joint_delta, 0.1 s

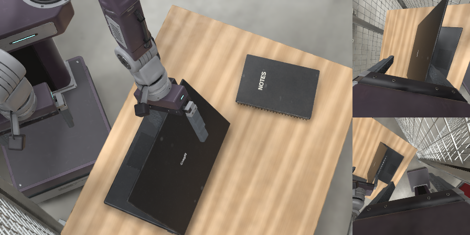R joints -37 31 79 0 70 37, 401 67 408, 0 0 -100, 0 -100 0, 110. L joints 23 43 129 0 -20 -70, 440 349 210, 44 18 -88, -64 -63 -45, 110. Torso joints 750. Camera 832 199 1423, -33 12 -94, 38 93 -2

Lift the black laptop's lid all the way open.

R500501499500500500500 L520477413494596489500
